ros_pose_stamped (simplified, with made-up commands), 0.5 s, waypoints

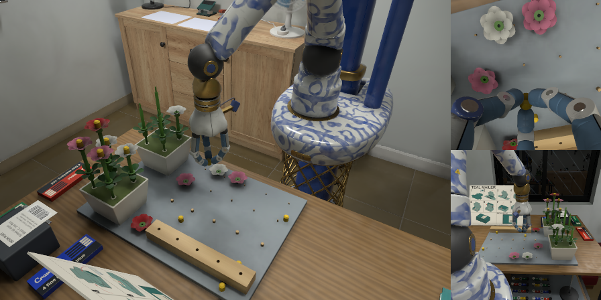R 443 -127 914, 1 0 -100, 68 74 0, 10, tips 0 -12 147, 10 6 147, -14 8 147. Base. Camera 968 263 1426, -67 -44 -60, -54 84 -1
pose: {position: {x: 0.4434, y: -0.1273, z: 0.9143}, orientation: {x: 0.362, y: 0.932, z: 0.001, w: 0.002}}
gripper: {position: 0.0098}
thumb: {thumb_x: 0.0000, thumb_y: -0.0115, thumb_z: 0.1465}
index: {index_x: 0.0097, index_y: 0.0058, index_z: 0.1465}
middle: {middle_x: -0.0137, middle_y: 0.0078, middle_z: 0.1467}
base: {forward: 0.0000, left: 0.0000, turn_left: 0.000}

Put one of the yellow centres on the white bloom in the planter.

pose: {position: {x: 0.3976, y: -0.2330, z: 0.9973}, orientation: {x: 0.362, y: 0.932, z: -0.001, w: 0.000}}
gripper: {position: 0.0000}
thumb: {thumb_x: 0.0000, thumb_y: -0.0099, thumb_z: 0.1461}
index: {index_x: 0.0070, index_y: 0.0038, index_z: 0.1455}
middle: {middle_x: -0.0108, middle_y: 0.0061, middle_z: 0.1453}
